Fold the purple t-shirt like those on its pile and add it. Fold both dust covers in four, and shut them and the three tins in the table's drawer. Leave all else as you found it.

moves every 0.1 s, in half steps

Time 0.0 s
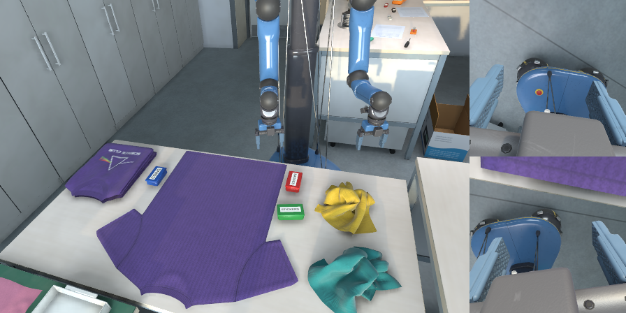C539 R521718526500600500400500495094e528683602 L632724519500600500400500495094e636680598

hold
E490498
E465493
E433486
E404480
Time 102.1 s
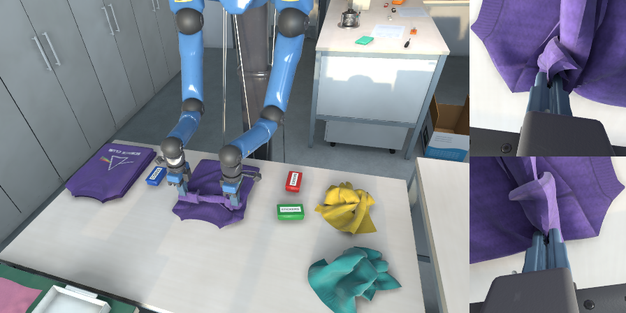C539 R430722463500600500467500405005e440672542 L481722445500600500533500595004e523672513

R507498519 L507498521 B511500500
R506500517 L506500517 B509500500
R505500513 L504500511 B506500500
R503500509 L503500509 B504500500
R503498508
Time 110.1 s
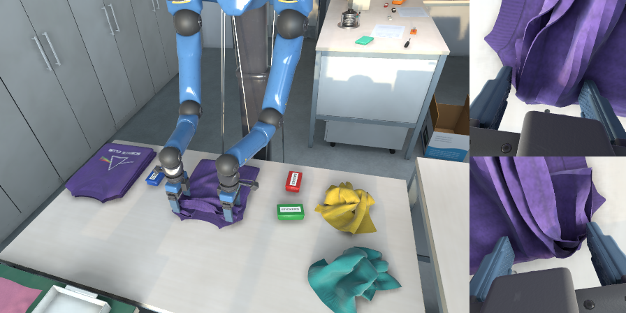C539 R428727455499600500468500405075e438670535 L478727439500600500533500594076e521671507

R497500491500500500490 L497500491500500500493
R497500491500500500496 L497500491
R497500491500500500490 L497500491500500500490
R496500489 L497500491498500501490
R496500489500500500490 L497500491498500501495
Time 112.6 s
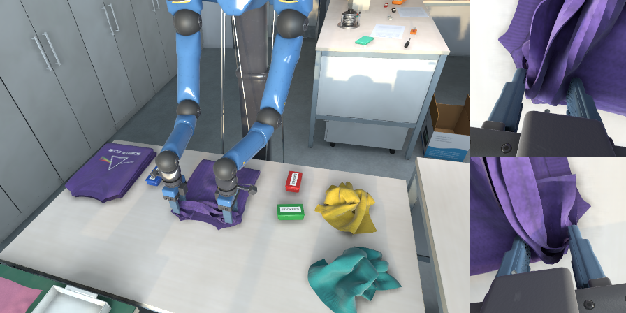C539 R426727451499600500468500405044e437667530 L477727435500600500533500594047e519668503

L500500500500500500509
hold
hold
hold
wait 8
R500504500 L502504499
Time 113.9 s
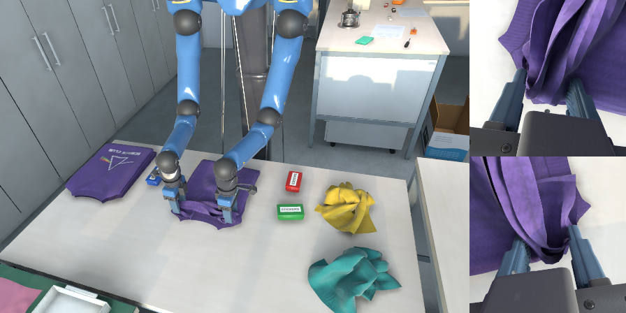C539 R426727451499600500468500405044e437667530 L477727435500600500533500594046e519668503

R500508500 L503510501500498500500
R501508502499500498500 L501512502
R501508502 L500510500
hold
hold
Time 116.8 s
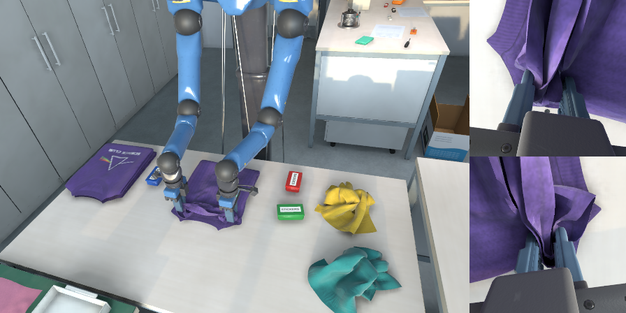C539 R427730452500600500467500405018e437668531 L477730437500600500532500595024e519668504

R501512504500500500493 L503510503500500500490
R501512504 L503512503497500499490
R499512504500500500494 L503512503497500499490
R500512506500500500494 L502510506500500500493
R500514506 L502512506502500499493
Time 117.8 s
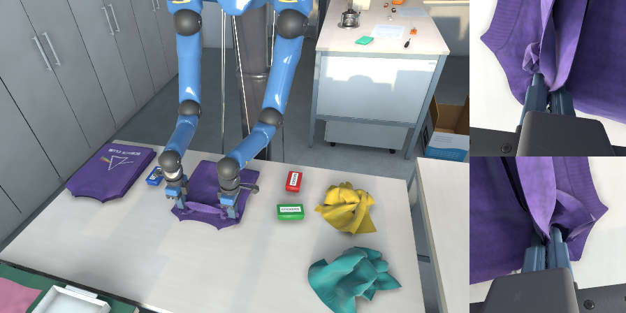C539 R428730454500600499468499405006e437669534 L478730438499600499532502595009e521670507

hold
hold
hold
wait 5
R500506506 L504504505
R501496508 L504496505503500497500
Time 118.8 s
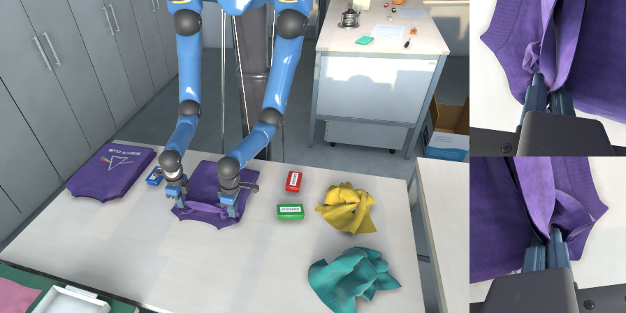C539 R428730454500600499468499405006e438670534 L478729439499600499532501595009e521671507

R503488508 L502488506
R502478506 L502478506
R502472506503500501500 L503472508
R502468506 L502468506
R501468504 L501470504502500499500
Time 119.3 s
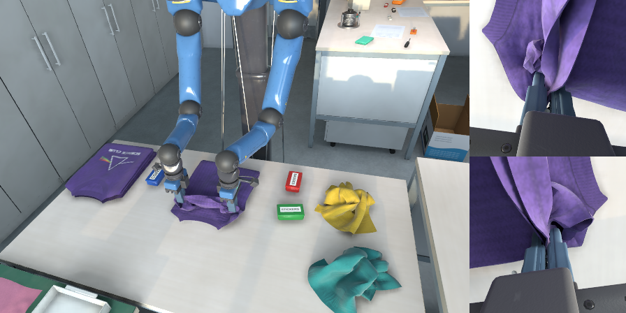C539 R428723456500600500468500405006e438670535 L479722440501600500532500595008e521671508

R501472504 L501472504
R501476504 L501476504
R501482504 L501482502
R501490502 L501490502
hold
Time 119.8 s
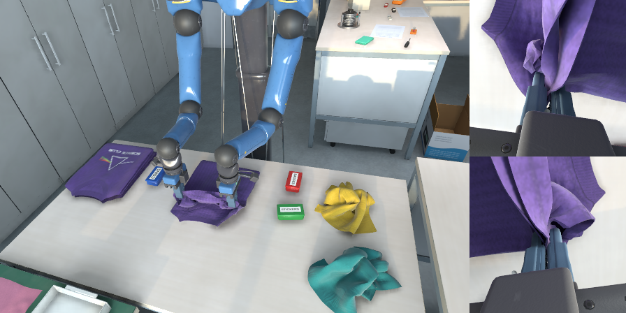C539 R428718457500600501468500405006e438670535 L479718441501600501532499595008e521671507

hold
hold
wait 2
R500510506 L500502500
R499518509 L499504498
R499520509 L499506498
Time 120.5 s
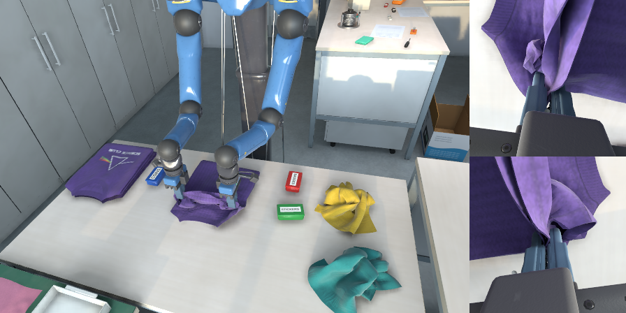C539 R428720458500600501468500405006e438671536 L479718441501600501532499595008e521671507

R498516505 L500506500
R499514503 L500506500
R497510499501500497509 L499506498
R499508496503500497500 L499504498
R497504492504500499521 L500504500
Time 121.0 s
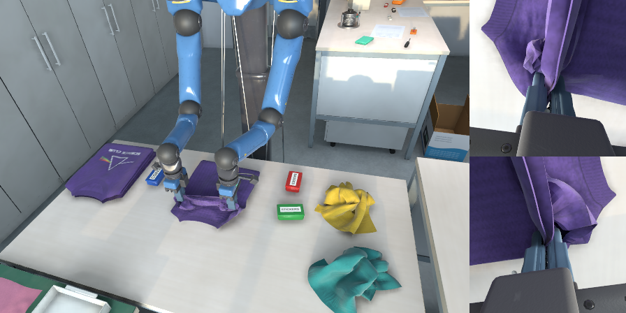C539 R428724458501600502468503405012e438671536 L479720440501600501532499595008e521671507

R497502491506500500500 L500506500
R496500489506500498521 L500506500498500501500
R495500485506500498500 L499506498
R493500486508500497512 L499506498
R495498485508500497500 L499504498
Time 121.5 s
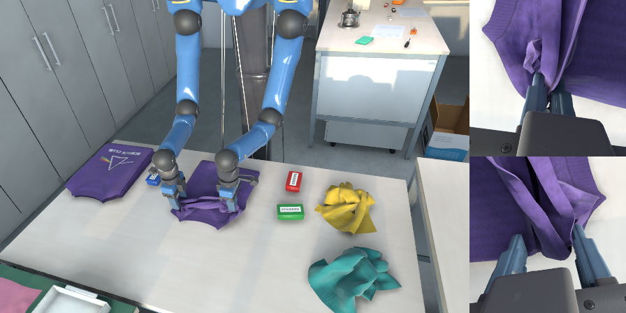C539 R426724454503600508468508406052e436666529 L479722440501600500532500595008e521671507

R495498487506500498506 L500506500
R497500491506500498500 L500506500
R499502496506500498500 L500506500
R500504500506500498500 L499504498
R501508502504500499500 L500504500
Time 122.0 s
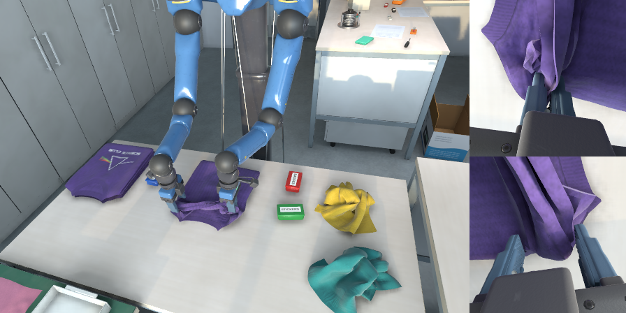C539 R425725452505599515468515407058e435661523 L478724440501600500532500595008e521671507

R500506500502500499500 L500502500
hold
hold
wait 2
R500506500502500499500
R498514501504500499500
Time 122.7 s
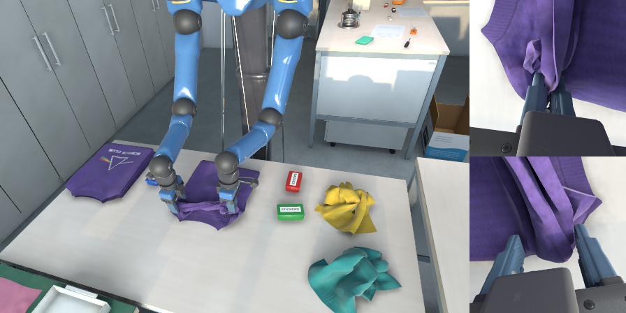C539 R425726452505599516468516407058e434660522 L478724440501600500532500595008e521671507

R499516503504500499500
R499514503504500499500
R498508501
hold
hold
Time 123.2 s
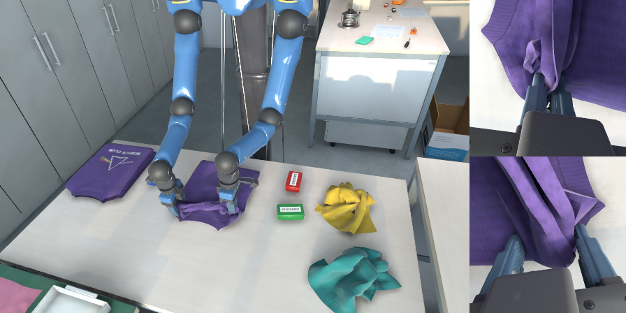C539 R425729452506598518468519407058e434658520 L478724440501600500532500595008e521671507

hold
hold
R501502502
R501506502
R501510502
R501510502
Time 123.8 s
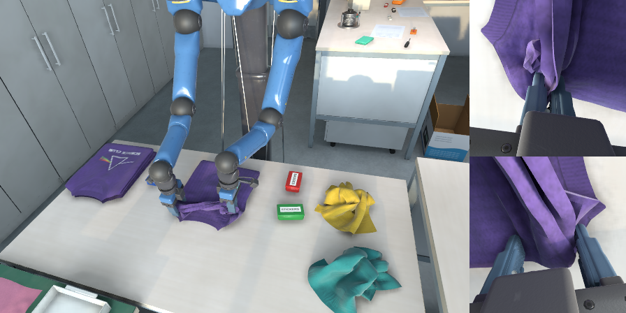C539 R425730453506598518468519407057e434658520 L478724440501600500532500595008e521671507

R501512504
hold
R501512504
hold
hold
R501512504504500499493
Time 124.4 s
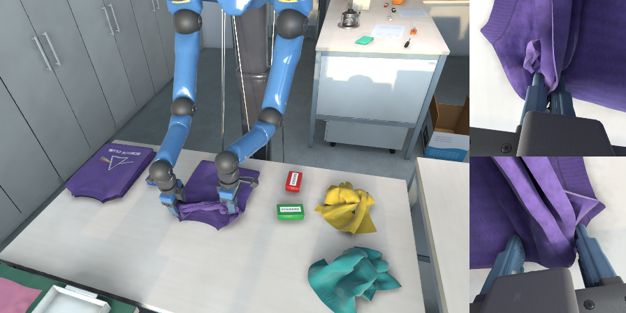C539 R425730453506598517468518407057e434659520 L478724440500600500532500595008e521671507

hold
hold
R501512504503500501490
hold
R502510506504500499503
R502510506504498499496
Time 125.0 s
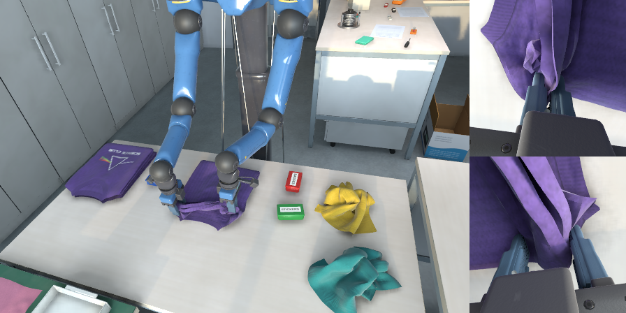C539 R425730452506598516468517407047e434659520 L478724440500600500532500595008e521671507

R501512508
R503512509504500499490
R504510511
R502510512504500501490
R502510512
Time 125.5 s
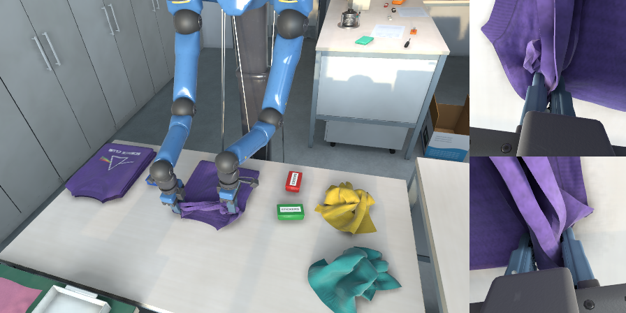C539 R426731453506598517468518407029e434660521 L478724440500600500532500595008e521671507

R501508510502500499490
R501510510502500499490
R501510510502500499494
R503510509
R501510510503500501492
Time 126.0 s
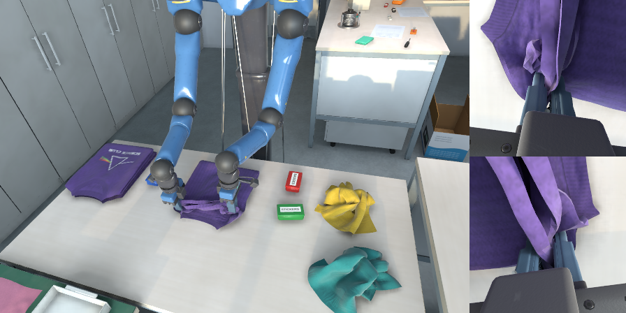C539 R426731455507598517468518407017e434661523 L478724440500600500532500595008e521671507

R502510512503500501492
R501512510502500499495
R501512510502500499495
R502510512
R504510511
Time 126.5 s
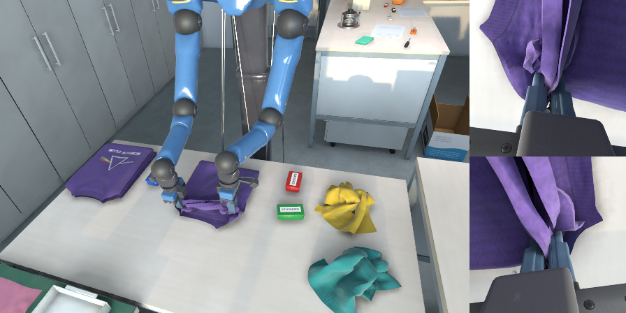C539 R426731456506598518468519407008e435662524 L478724440500600500532500595008e521671507

R504512511
hold
hold
hold
R500510506
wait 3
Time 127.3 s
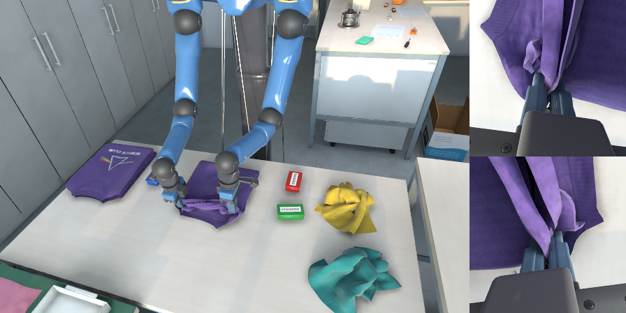C539 R427731457506598517468519407008e435663525 L478724440500600500532500595008e521671507

hold
hold
R503502508498498501500 L500496500
R503492509494498502500 L501488502498500501500
R501482510492500503500 L502482506
R503472509491500503500 L503480508498500501500
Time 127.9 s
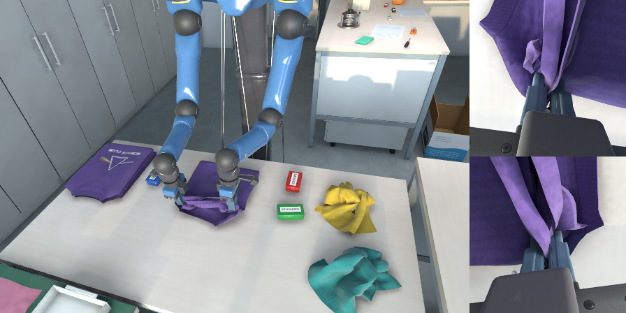C539 R427728458505599513468514406008e436666529 L479721440500600499532501595008e521671508

R503466509491500503500 L503478508496500501500
R503464509489500504500 L503478508
R503464508489500504500 L503478508498500501500
R503466508489500506500 L502478506496500501500
R503466508489500506500 L502478506
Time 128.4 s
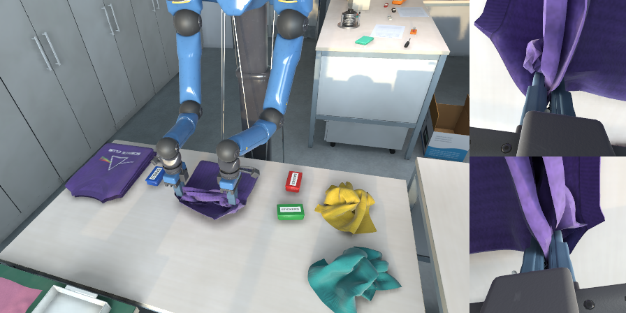C539 R428718461500600502468502405008e438671537 L479715442499600496532504595008e522673510

R503468508489500504500 L502480506498500501500
R503474508491500503500 L502482506498500501500
R502480506494498502500 L501486504498500501500
R501488502
R500496500498500501500
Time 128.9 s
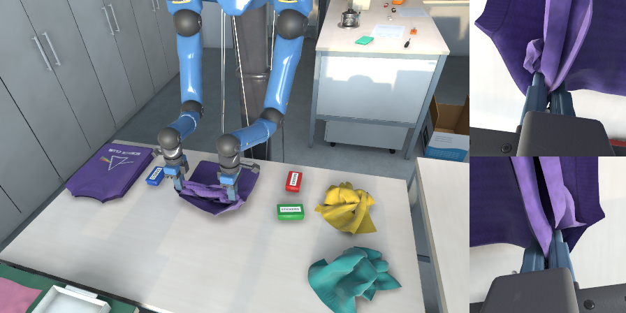C539 R428712462498600496468496405008e439674541 L480711443498600495532505594008e523673511

L500500500
R500500500
hold
hold
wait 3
R500492500496500501500 L501494502496500501500
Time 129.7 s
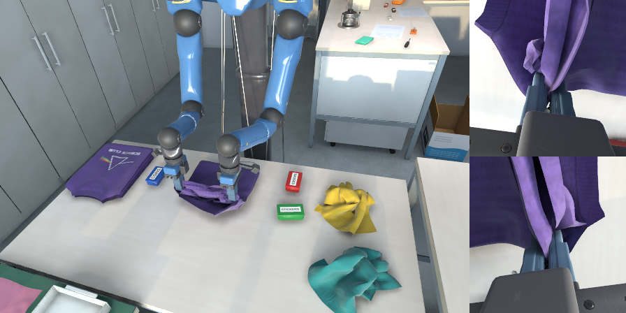C539 R428713462498600496468495405008e439674541 L480711443499600495532505594008e523673511

R501486502494500502500 L501488504492500503500
R501484504492500503500 L502484506492500503500
R501482504492500503500 L501482504492500503500
R501480502491500503500 L501482504491500503500
R500480500491500503500 L501480504491500503500
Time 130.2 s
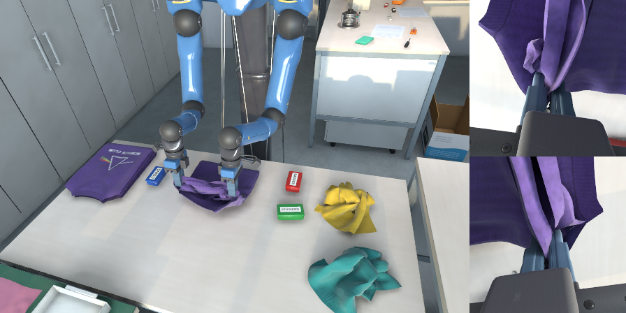C539 R428707462495599488468487406008e439675544 L480707444496599487532514594008e524675514

R501478502491500503500 L501478502489500504500
R501476502489500504500 L501478502489500504500
R501474502489502504500 L501476504489500504500
R500474500489502504500 L501474502489500504500
R500472500487500505500 L501474502489500504500
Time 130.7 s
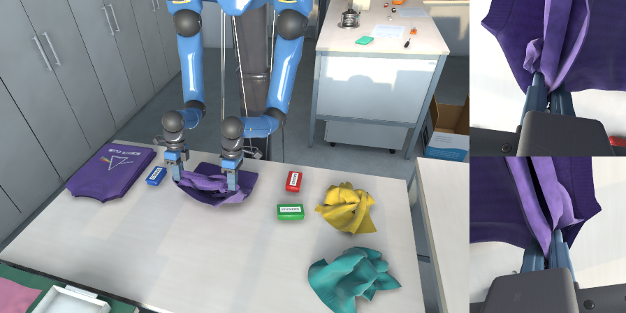C539 R429701462492597477468476408008e440677548 L480700445492597477532525592008e526677518

R500472500487500505500 L501474502487500505500
R500470500487500505500 L500472500487500505500
R499468498487500505500 L500470500487500505500
R499468498485500505500 L499468498485500505500
R499466498485500505500 L499466498485500505500
